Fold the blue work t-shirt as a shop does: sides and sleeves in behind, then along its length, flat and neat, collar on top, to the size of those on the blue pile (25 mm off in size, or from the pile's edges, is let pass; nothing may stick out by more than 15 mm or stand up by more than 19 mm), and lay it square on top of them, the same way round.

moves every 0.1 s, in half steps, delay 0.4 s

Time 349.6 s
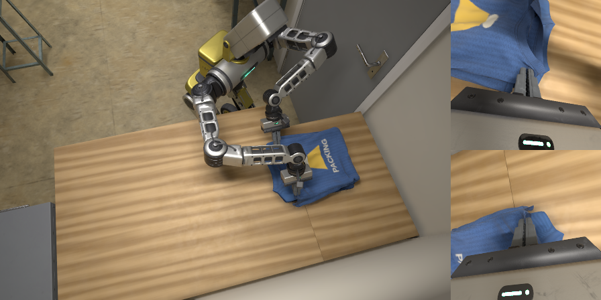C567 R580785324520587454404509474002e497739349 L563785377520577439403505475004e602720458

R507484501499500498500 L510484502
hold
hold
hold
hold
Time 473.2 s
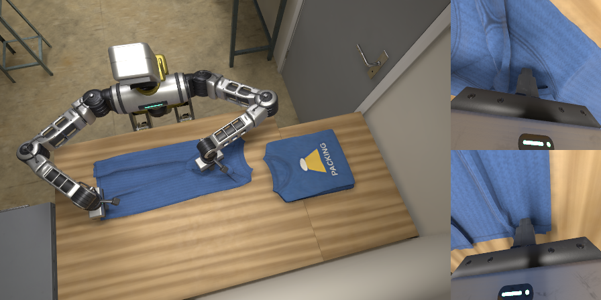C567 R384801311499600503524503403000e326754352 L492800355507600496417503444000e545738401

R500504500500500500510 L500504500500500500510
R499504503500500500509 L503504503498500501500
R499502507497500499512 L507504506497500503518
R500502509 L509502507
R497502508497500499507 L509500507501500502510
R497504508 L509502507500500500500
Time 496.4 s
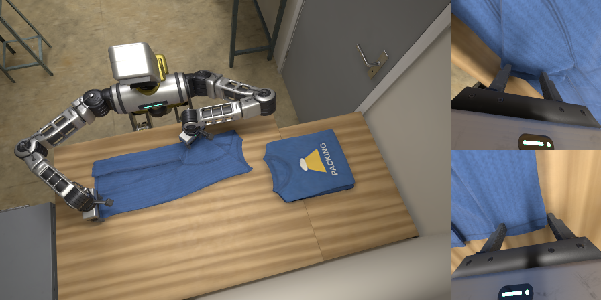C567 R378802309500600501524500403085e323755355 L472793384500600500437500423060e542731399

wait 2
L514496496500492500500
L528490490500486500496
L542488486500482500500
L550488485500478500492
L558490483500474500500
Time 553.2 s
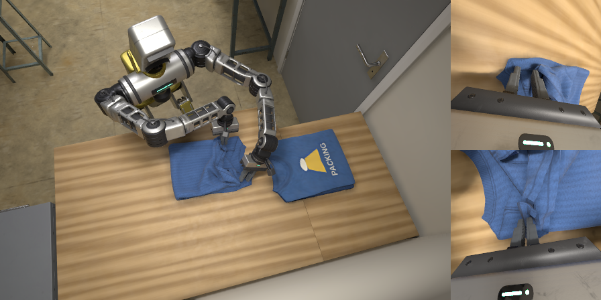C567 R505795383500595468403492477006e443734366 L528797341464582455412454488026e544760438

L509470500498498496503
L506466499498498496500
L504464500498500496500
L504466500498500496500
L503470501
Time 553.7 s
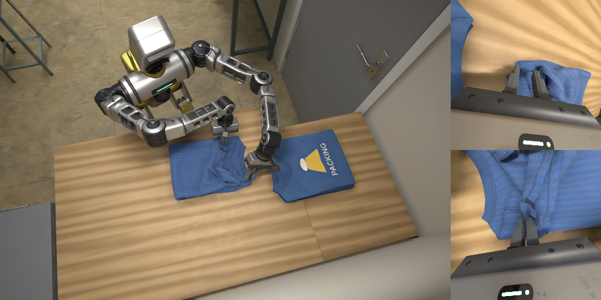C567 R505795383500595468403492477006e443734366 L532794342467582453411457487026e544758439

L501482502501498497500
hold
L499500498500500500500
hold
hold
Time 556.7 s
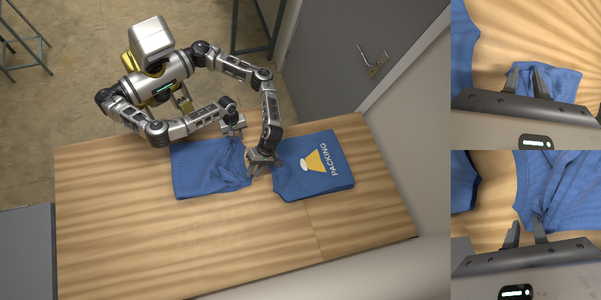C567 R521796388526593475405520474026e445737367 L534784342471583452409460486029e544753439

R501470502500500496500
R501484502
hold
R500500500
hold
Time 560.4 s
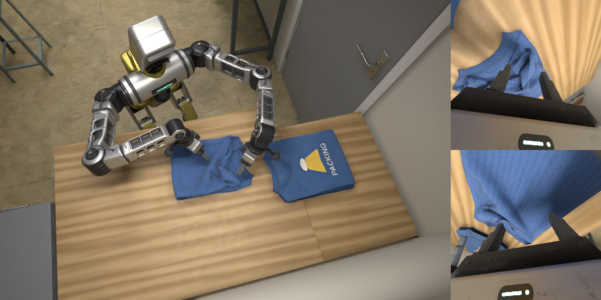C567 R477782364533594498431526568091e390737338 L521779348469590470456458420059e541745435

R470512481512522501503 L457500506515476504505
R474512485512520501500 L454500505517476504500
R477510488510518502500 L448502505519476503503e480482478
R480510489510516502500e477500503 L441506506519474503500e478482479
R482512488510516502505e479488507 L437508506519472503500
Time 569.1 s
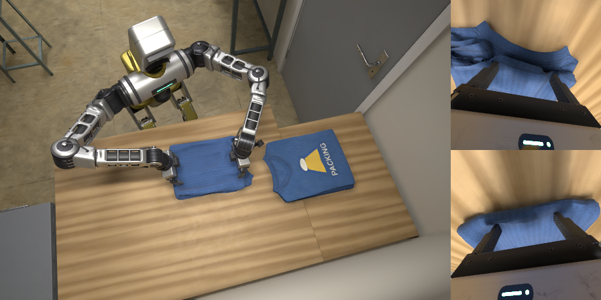C567 R457800352530595508476500597108e371729343 L521799359491599494524497403106e540743433

L521502504
L517498504
L514494503
L512484501
L509474500499500503500
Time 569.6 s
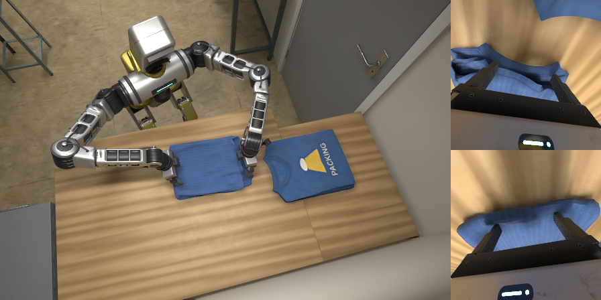C567 R457800352530595508476500597108e371729343 L528799360492600495524497403109e541744435

L507466501500500504500
L504464500500500504500
L502466499498500505500
L502472499
L503484501
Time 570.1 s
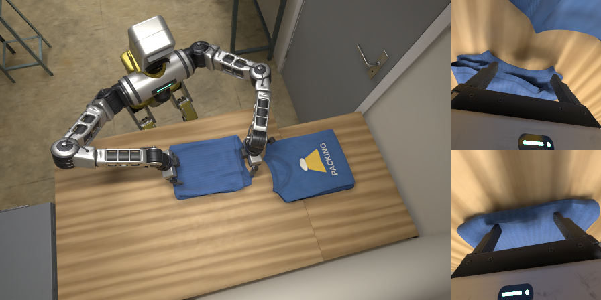C567 R457800352530595508476500597108e371729343 L531796361491599494524497403109e541743436

hold
hold
hold
R500506500 L498500496498504501497
R500502500 L498498495497510499493
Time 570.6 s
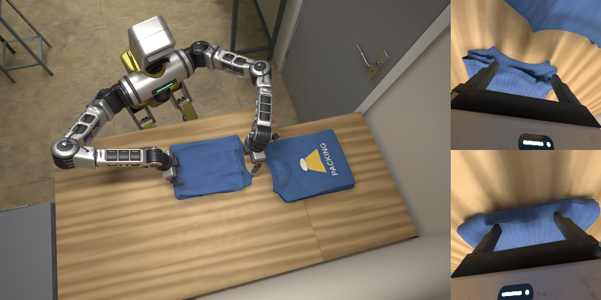C567 R457800352530595508476500597108e371729343 L532787362488599493524496403109e541740437

R500500500 L497496493497512499500
R499498498 L497496493497514497494
R499494498500498500500 L494496492497514497500
R500492500e499490503 L494496492495514498495
R500490500 L494496492495516498500
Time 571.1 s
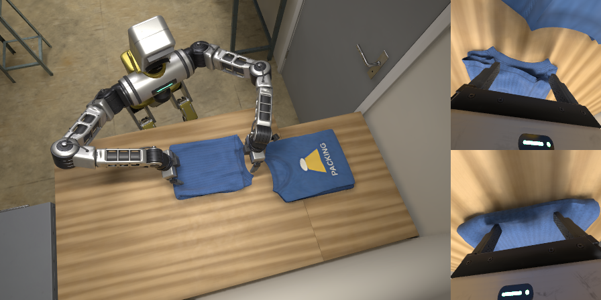C567 R457800352530595508476500597108e371729343 L532787361488599493520495402102e541740437

R500490500498498501497 L494496492497518497494
R499490498 L493496490496518495500
R499488498 L493496490494518496494
R499488498 L493496490495518498500
R499490498498500501497 L493498488497520497493
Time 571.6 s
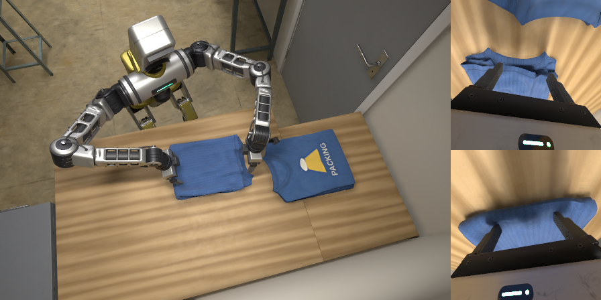C567 R456797352529595508475500597105e370727344 L530786358489599490503491400085e540739435

R499490498 L492498486496520495500
R499490498501498502497 L490496487495520493494
R499490498501498502500 L490496487496522495500
R499492498499500503497 L490498487496524495493
R499492498 L490500487496524495500
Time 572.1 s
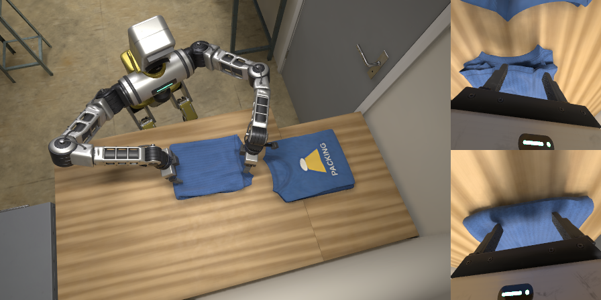C567 R456794351529596507474501597102e370726344 L528785355491599488485487402072e539739433

R499492498499500503496 L489500485495524493494
R497494499 L488498483495524493500
R499496498499498503495 L488498483498524495494
R498498496 L488500483498524495500
R498498495499500503492 L488502481497526493494
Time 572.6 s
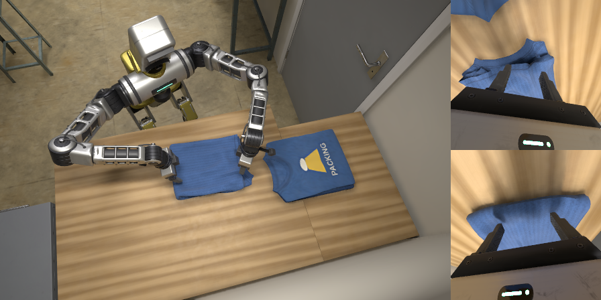C567 R456792350527596507474500597092e370725345 L525784351493599486463484408053e537739431

R496500491500502504500 L484502479497528493500
R497500488500502504488 L483502477497530493494
R497500484498500505500 L483504475498532490500
R496500480499500507486 L480504474498534490494
R495500478500502509500 L479504472498536490500
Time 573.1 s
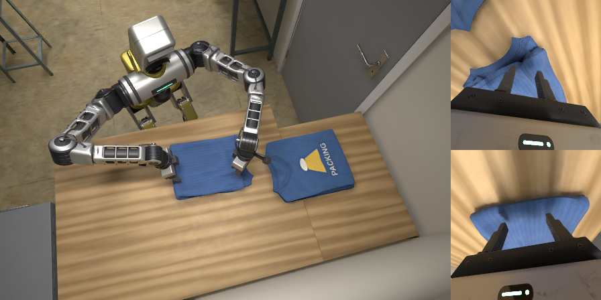C567 R455791350525597506473501596079e371725345 L522784347495599484443485419041e534739427

R497500477499502507486 L479506472498534490494
R498500475497502508500 L479506472500532489500
R496500476497502508488 L479508472500532491496
R496500476499502507500 L483508475500530491500
R497500477499502507491 L483508477499528492497
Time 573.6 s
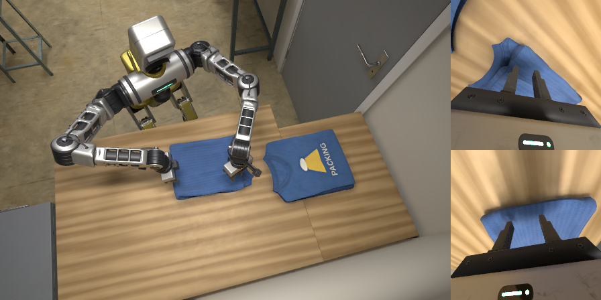C567 R454791344518598505474500597040e373724344 L517785340499599483419489442023e528740421

R498500479499502507500 L485508480499524492500
R499500483498500505496 L488508483499518494500
R499500487498500505500 L490508487500514496500
R499500492 L494510492501510497500
R500502496 L498510496
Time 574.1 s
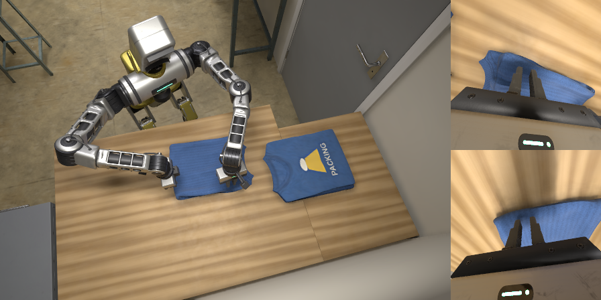C567 R453791338512599503476500597018e376724344 L512787333502599483406497467016e520741414

L499508498
R499504498 L500508500
R500506500 L500510500
R500508500 L500512500
R500510500 L500512500
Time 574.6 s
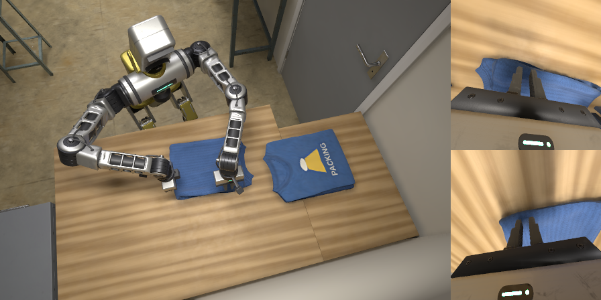C567 R453791335509600502476500597014e378724344 L510790330504599484403500476016e516742411

R500512500 L500512500
R500514500 L500512500
R498514501 L500512500
R498512501 L500510500
R500512500 L500510500
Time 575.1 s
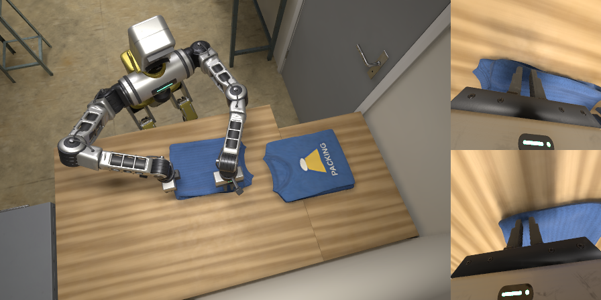C567 R453793335509600502476500597014e378724344 L510793330504599483403500476016e517744411

R502514499 L500512500
R500514500 L500512500500500500497
R500512500 L500510500
R500512500 L500510500
R500512500 L500510500
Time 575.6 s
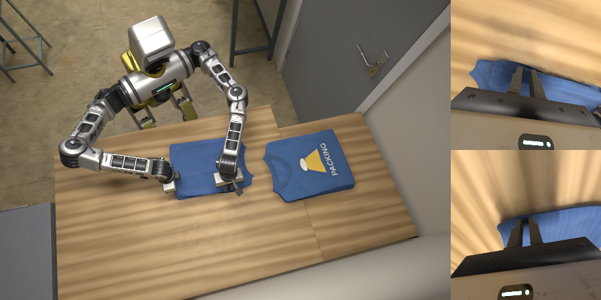C567 R453797335509600502476500597014e379726343 L510796330504599483403500476016e517745411

R500512500 L500510500
R500510500 L500508500
hold
hold
hold
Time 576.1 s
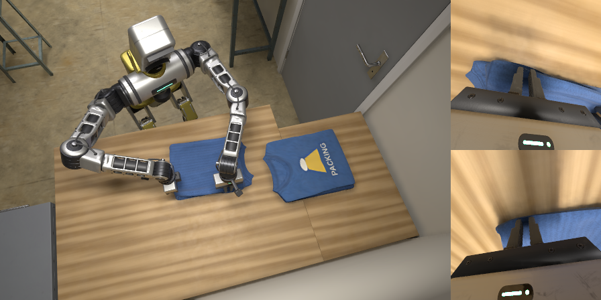C567 R453800335509600502476500597014e379727342 L510798330504599483403500476013e518747411

L502502499
R500506500 L502504499
L502508499
L499508498
R503506501500500500514 L499508498500500500515
L499508498
R500506500 L502508499
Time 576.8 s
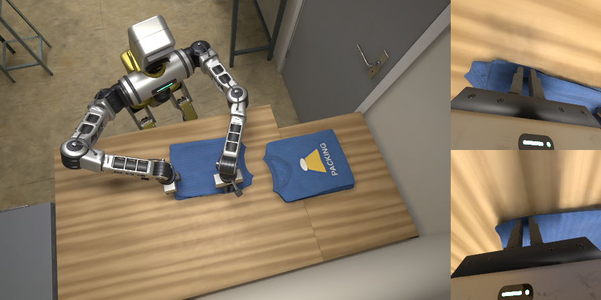C567 R453801335509600502476500597014e379727342 L510800330504599483403500476013e518747411

hold
R502508499502500499514 L500508500500500500514
hold
R499506498 L499508498
L499510498
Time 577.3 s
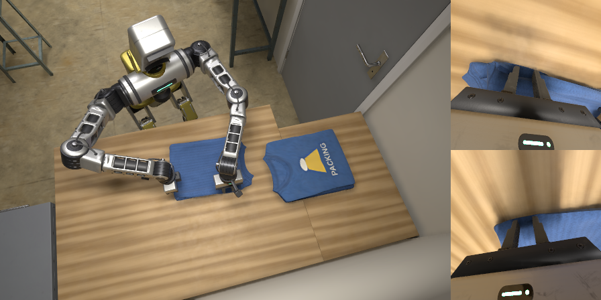C567 R453801335509600502476500597027e379727342 L510801330504598483403500476028e518748411

R501508497501500502514 L500510500500502500514
hold
L502510499
hold
R500508500500500500515 L500510500503500501515
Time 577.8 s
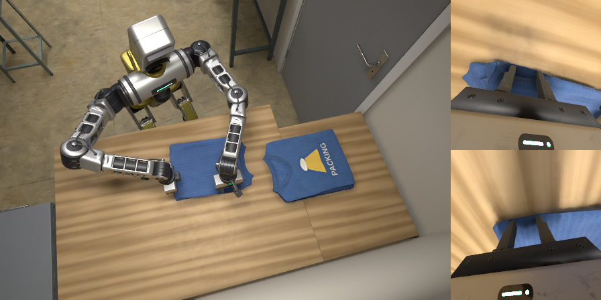C567 R453801335509600502476500597054e379728342 L510801330504598482403500476054e518748411

hold
R499506498
hold
R501508497501500502514 L500510500500500500514
hold
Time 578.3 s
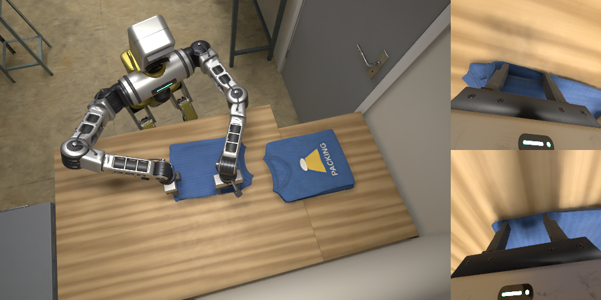C567 R453801336509600502476500597068e379727342 L510801330504598483403500476069e518748411

hold
hold
R501508497500502500515 L503510501503500501515
hold
L504512500
hold
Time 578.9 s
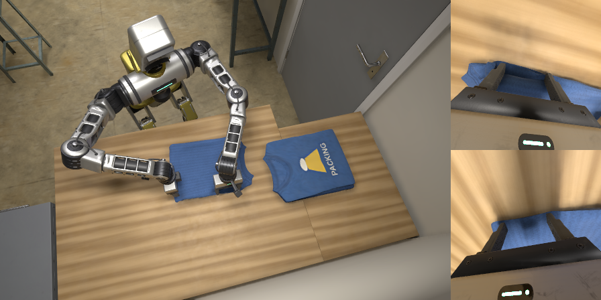C567 R453801336508600502476500597081e379727342 L510801330504598482403500476081e518748411

R499508498503500501514 L503512501500500500515
hold
hold
R501508497
R501510497
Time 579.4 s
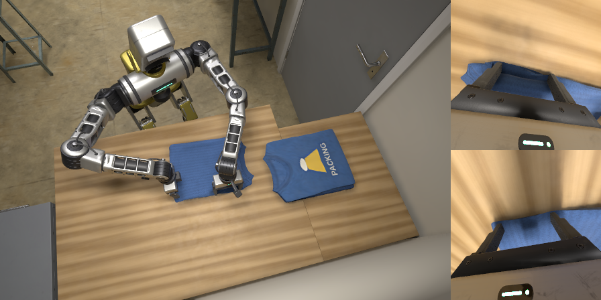C567 R453801336509600502477500597109e379728342 L509801330504598482403500476109e517748411

L503512503
hold
R499508498
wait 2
R499502498 L503504501
R499496498 L503496501
R499490498 L503490501
R501484497500500500500 L503484501
R502480499 L500478500
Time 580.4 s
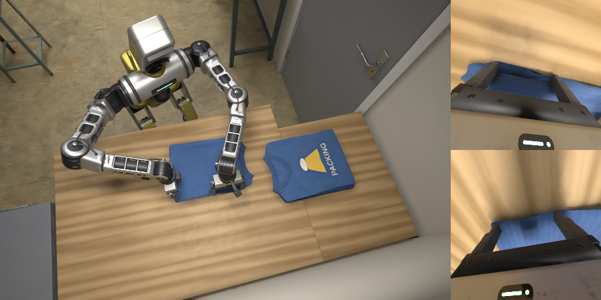C567 R453801336509600502477500597109e379727342 L509801330505598482403500477109e518748411

R500480500 L500478500
R500480500 L500478500
R500480500 L500478500
R500482500 L499478498
R500484500 L500480500
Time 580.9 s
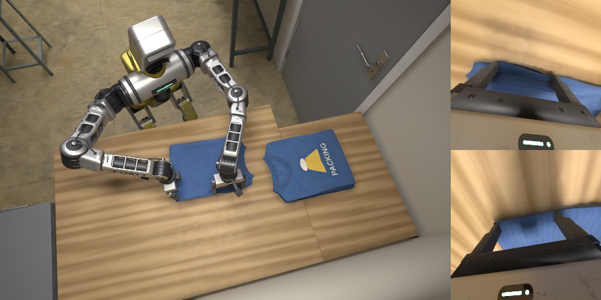C567 R453798335509600502477500597110e379726343 L510797330504598483403500476110e517746411

R500486500500498500500 L497484503
R502488499500496500494 L496484511501500502493
R501488497500492500500 L495484519502500504500
R503488497498486501494 L493484529502500504490
R503488497498482501500 L487484541504500505500
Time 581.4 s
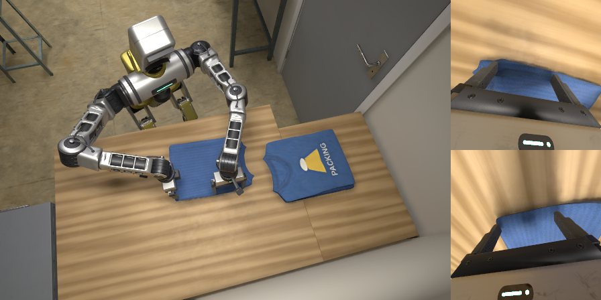C567 R453793335509600502477500597110e378725343 L510791330504598483403500476110e516743411

R505490496498478501490 L485484550505500507489
R504490494498474501500 L483484556503500507500
R506490493498470501491 L481486561503500507488
R506492493498468501500 L479488566505500507500
R506494493497468499491 L479490566507500506490
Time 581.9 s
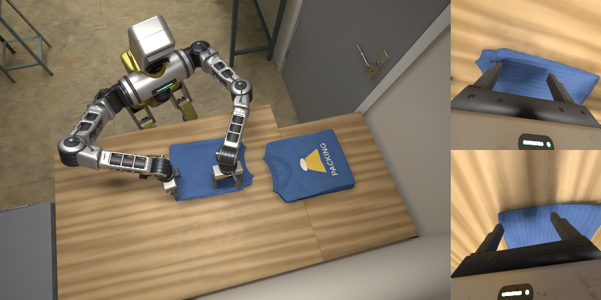C567 R454789335508600502467500594097e379724344 L508787337501599484403497476093e522741415

R508496492496468500500 L479492562507502506500
R507498491496468502493 L476494556507502506491
R509500492498468501500 L473498553505500502500
R512500493498468501491 L465502550506500499491
R516500491498468501500 L453504547508500499500
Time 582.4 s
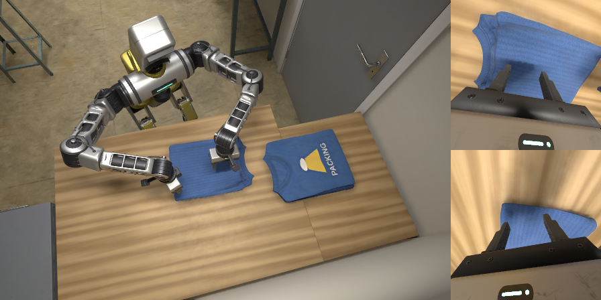C567 R455787333507600503439502579069e381725343 L502783355495599488403492476060e534738428

R520502491498466501492 L443504544508500499491
R522500490497464499500 L436504543507500497500
R525500491496464500493 L435506541507500495493
R525500491496464502500 L435508537507500495500
R525500491498464501494 L439508531507500497496
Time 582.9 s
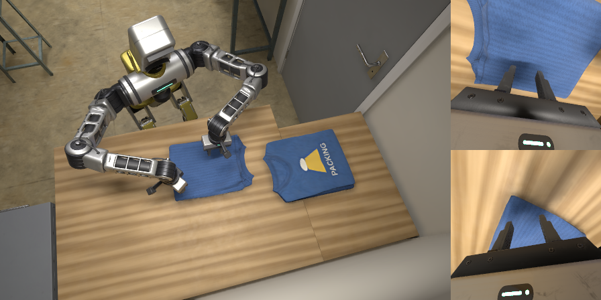C567 R459786330505600502418503557045e386727342 L492783369494600494403493476033e536737431

R523502492498468501500 L448508525505500498500
R524502494498470501495e528498503 L454508520504500498497
R523500497498472501500 L463508516
R520500496498474501496 L472506510
R518504496499476503500 L479506507
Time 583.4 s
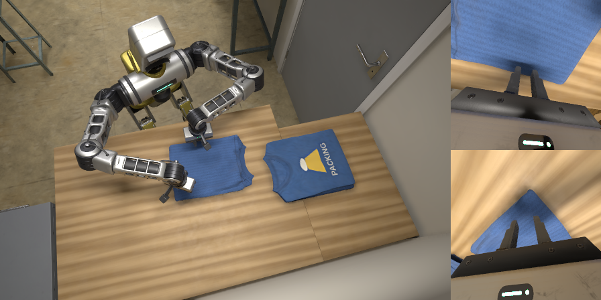C567 R465786328504600502403503526032e393729341 L475785379498600500403498476022e530734425

R516506497499478503497 L481508506500502500497
R516506497498480501500 L485508505e489494494
R516508497498482501497 L486508504
R514510498500484500500 L486508504
R514510498500486500500 L488508503
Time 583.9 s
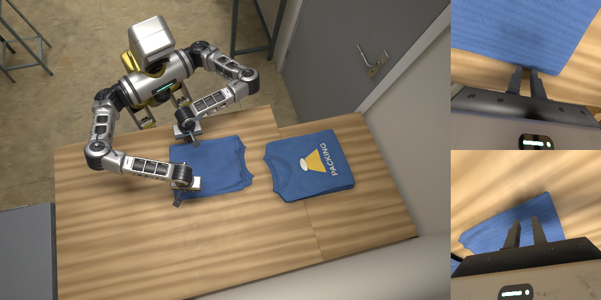C567 R471787327502600501400502503023e399729342 L467786382499600501403499476019e527733422

R513508499499486503500 L492506501
R513508499499486503496 L495506502
R511508500500488500500 L496506502
R509508500500490500500 L496506500
hold
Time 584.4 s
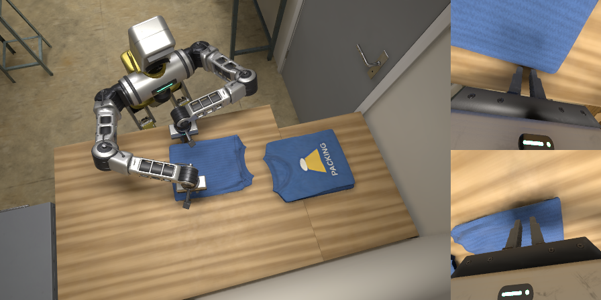C567 R475789326501600501401501486017e404731342 L463789383499600501403499476016e525733421

hold
hold
R499506498 L499506498
R500510496500502500500 L499512498
R499516494500504500500 L498516496500502500500
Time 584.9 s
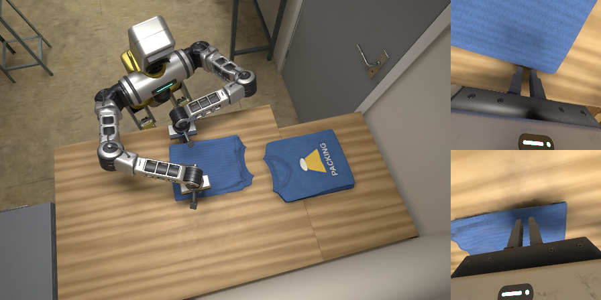C567 R477791326500600501403500476013e407733343 L462790383499600501403499476016e525733420

R499518494500504500500 L498518496499504498500
R499520494500504500500 L500522496499504498500
R499518494498506501500 L498522496
R499518494 L498522496500502500500
R498518495499504498500 L498520496500504500497
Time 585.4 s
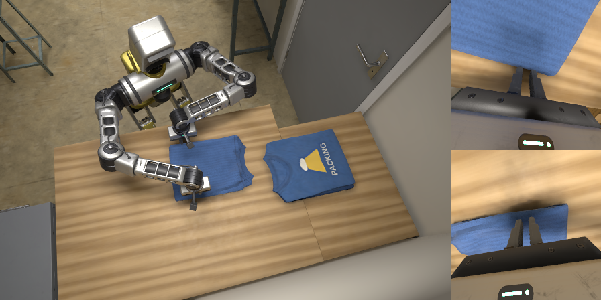C567 R477793326500600501402500478013e407734343 L462793383499600501403499477016e524735419

R499516494499504498500 L498516496
R500512496 L499512498500502500500
R500508500500502500500 L502508499
L500504500
hold
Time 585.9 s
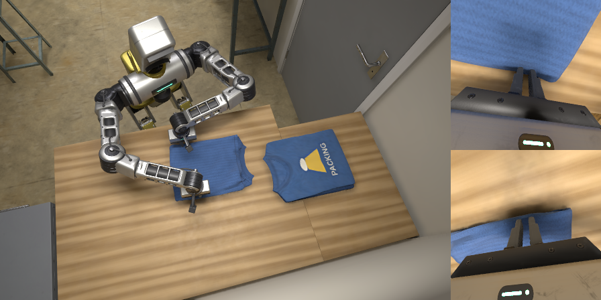C567 R477798324500600500402500482013e407736342 L461798382500600501402500480013e524737418

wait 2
R500502500 L500502500
R500506500 L500504500
L500506500
R499506498500500500514 L500504500500500500515
L500504500
R500506500 L499504498
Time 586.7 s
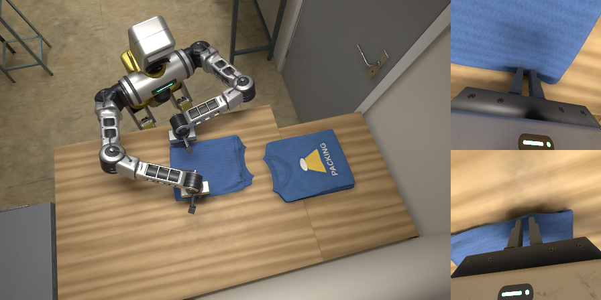C567 R477800324500600500401500484013e407737342 L461800382500600501402500481013e524738417

R500506500 L499506498
R500508500500500500514 L500506500500500500514
hold
R502508499501500502514 L502506499500500500514
hold
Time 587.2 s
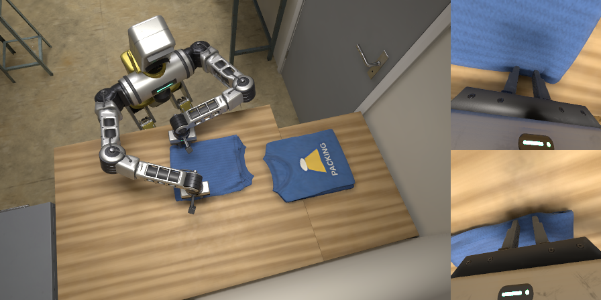C567 R477800324500600500401500483027e407737341 L461801382500600501402500481028e524739417

R500508500500500500515 L502506499500500500515
hold
R500508500500500500514 L502506499500500500515
hold
R500508500501500502514 L502506499502500499514
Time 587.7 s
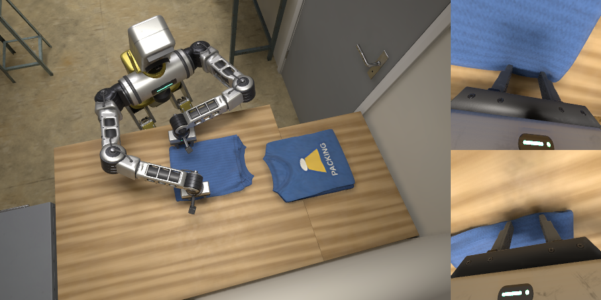C567 R477801323500600500401500484067e408737341 L461801382500600500402500481067e524739417

hold
R498510501500500500515 L502506499500500500515
hold
hold
hold
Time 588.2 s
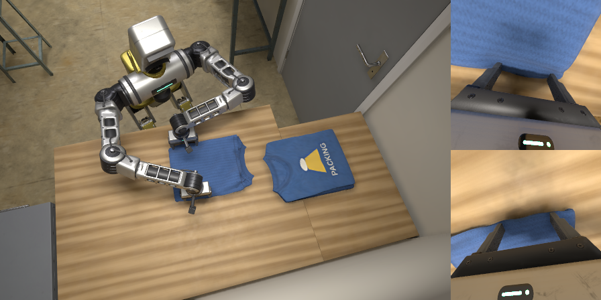C567 R477801323500600499401500484095e408737342 L461801382500600500402500481096e523739417

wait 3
R498502501 L500498500
R498494501 L500492500
R500488500 L502486499
R500482500 L502480499
R500480500 L500478500
R500480500 L500480500
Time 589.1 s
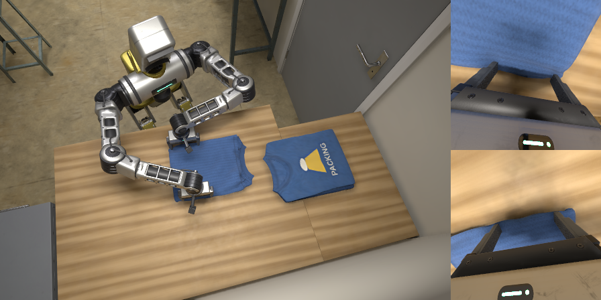C567 R477800323500600499401500484110e407737342 L461800382500600500402500481110e524738417

R502480499 L499480498
R502478499 L500480500
R500480500 L500480500
R500482500 L500482500
R500486500 L500486500
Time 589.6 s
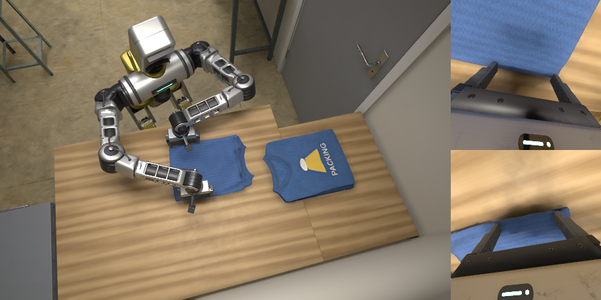C567 R477796323500600499401500484110e407735342 L461795382500600500402500481110e523736418

R498490501500498500497 L502490499501500502496
R496490502502494499500 L509490500
R493490505502490499495 L514490503500498500494
R491492508500486500500 L519492505
R487492510500482500493 L526492504502500499491
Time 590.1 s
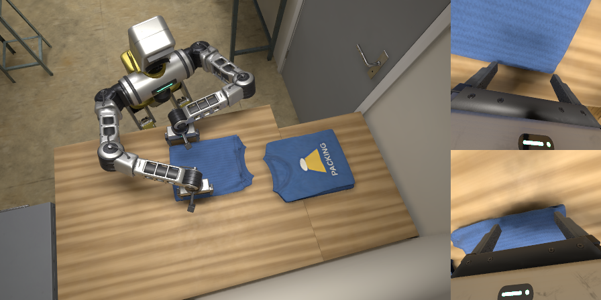C567 R477791323500600499401500484110e407733343 L461791382500600500402500481110e523734419

R483492512502478499500 L533492505
R480492515501474497491 L537492506500500500489
R478494519499470498500 L540494507
R476494519499468498492 L543496508500500500489
R477494521502468499500 L543496508
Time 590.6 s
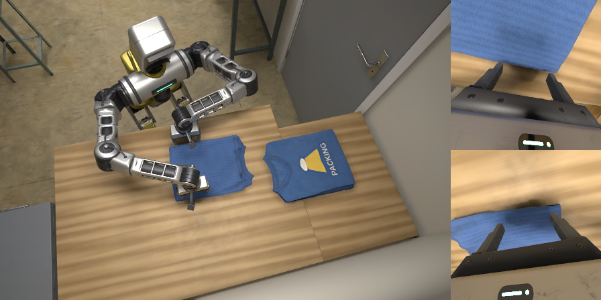C567 R475789325500600500404500473095e405732342 L466788382500600501402500481091e526733421

R477496521502468499492 L540496507500500500491
R477498523499466498500 L537498506
R477498523499466498493 L533498505502500499492
R476498526501468497500 L528500505
R475500528501468497492 L526500504500500500491
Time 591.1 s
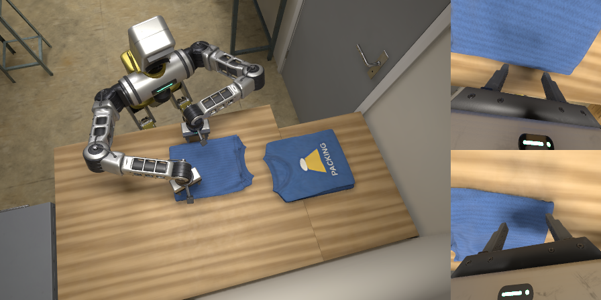C567 R469787330502600501415502447078e396731341 L477786384500600500402500481069e534734429

R475502533499466498500e472496501 L524502505
R474502535499466498492 L524502505500500500492
R473502538499464498500 L523502503
R473502538499464498494 L521502504500500500493
R473500538499466498500 L519502503
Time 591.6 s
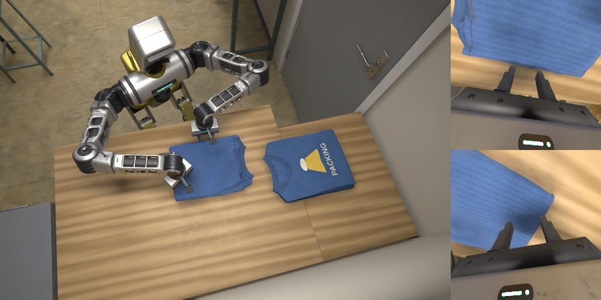C567 R462786338504600501438504421055e386731340 L486786386500600501402500481043e539736435

R475502537499466498494 L517502504500500500495
R478502536499468498500 L514504503
R482502534500470500495 L512504501500500500497
R485504531500472500500 L509502500
R488504527500476500496 L504502500
